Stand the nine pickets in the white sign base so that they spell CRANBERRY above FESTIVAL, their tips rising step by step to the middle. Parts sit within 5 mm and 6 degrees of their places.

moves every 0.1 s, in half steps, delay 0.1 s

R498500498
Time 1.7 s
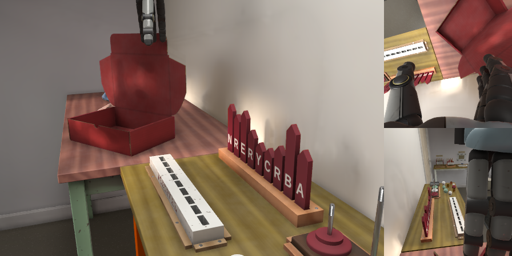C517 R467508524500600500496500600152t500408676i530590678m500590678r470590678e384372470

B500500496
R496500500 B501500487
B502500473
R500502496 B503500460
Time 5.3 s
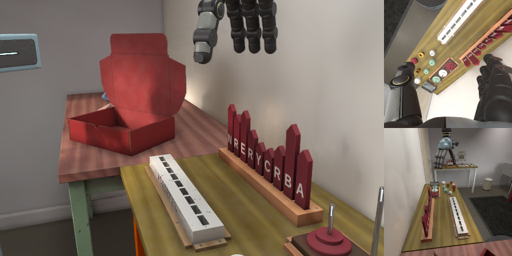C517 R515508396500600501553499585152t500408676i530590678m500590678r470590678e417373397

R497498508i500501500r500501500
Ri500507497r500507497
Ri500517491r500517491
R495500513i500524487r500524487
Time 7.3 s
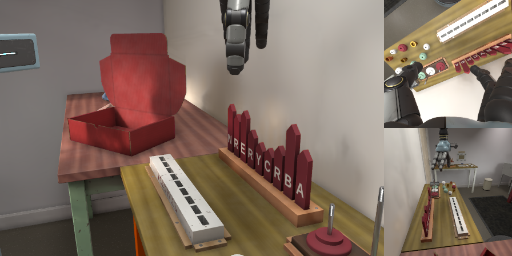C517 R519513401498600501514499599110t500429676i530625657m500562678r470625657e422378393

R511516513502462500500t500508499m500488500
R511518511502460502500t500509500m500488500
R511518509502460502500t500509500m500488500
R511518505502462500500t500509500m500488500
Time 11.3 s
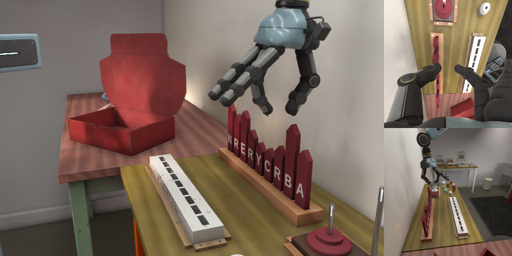C517 R540538419491600497405491470030t500472676i530625657m500525678r470625657e449413377

hold
R500502498
R508508503
R521516508
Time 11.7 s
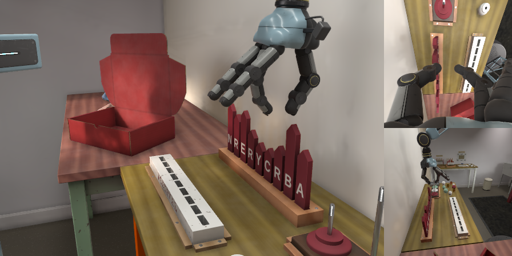C517 R541538419491600497405491470030t500472676i530625657m500525678r470625657e450414378

R531524511500498500500
R533532513
R525538512
R517546508
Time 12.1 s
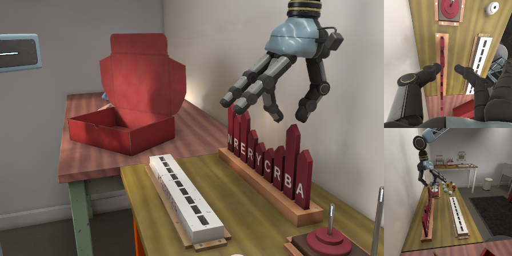C517 R547544421491600497405490469030t500472676i530625657m500525678r470625657e455422381

R509552505500498498500
R502554500
R498546498
R496532496502500498500
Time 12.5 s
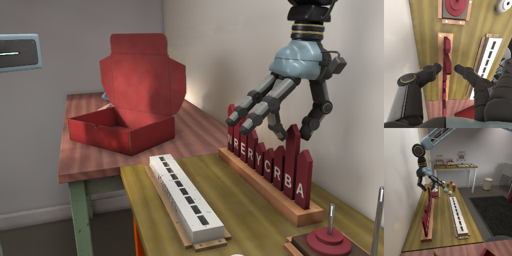C517 R549555422491600497406491468030t500472676i530625657m500525678r470625657e459428382

R498516498
hold
hold
hold
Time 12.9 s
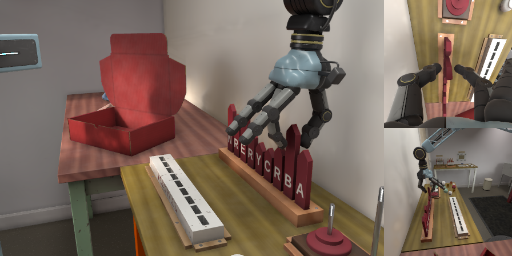C517 R549557422492600498406492468030t500472676i530625657m500525678r470625657e459429381

R496496500t500504500m500496500
R496494500t500505500m500495500
R496494500t500505500m500495500
Rt500505500m500495500
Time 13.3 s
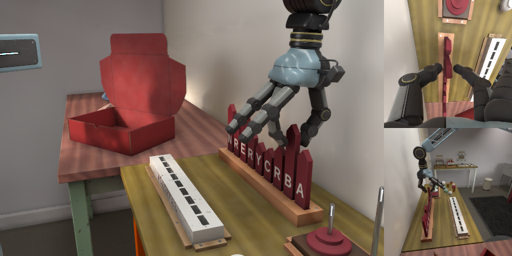C517 R549556423492600497406492468022t500476676i530625657m500521678r470625657e459428381

Rt500505500m500495500
Rt500505500m500495500
Rt500505500m500495500
Rt500505500m500495500
